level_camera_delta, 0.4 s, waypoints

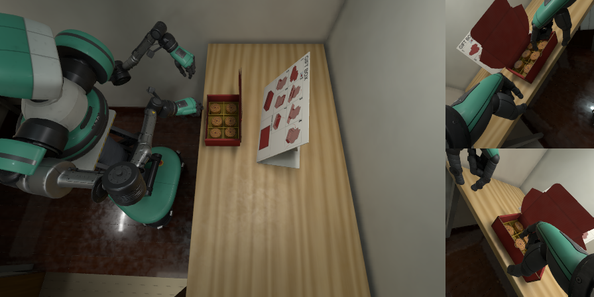R -158 868 555, 19 98 10, 85 -22 48, 49, tips 15 3 124, 15 90 126, 7 44 74, -10 41 66, -21 39 59. L -195 843 747, 1 100 0, -88 1 48, 4, tips 15 -33 124, 16 -61 126, 7 -44 74, -10 -40 66, -22 -39 59. Base. Camera 1758, -3 92 40, 100 3 0

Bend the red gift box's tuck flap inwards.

R501500499500500500501t500500500i500501500m500500500r500500500l500500500 L501500499500500500501t500500500i500500500m500500500r500500500l501500500 B494508487
